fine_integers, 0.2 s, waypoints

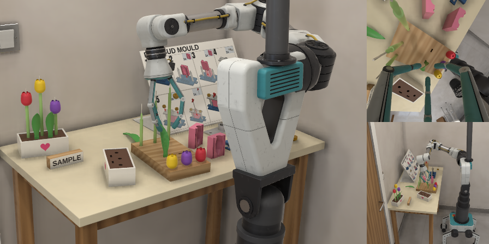R 436 -50 124, -25 2 -97, -95 17 25, 40, tips 0 -27 199, 23 14 199, -23 13 199. Camera -847 1065 785, 69 -64 -36, -67 -74 4
43644,-4951,12367,18994,-22557,-2679,4038,0,-2718,19929,2262,1362,19913,-2273,1299,19901

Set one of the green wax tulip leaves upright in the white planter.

43245,-4663,12038,19339,-22917,-2369,4044,0,-2722,19925,2249,1383,19906,-2233,1378,19868
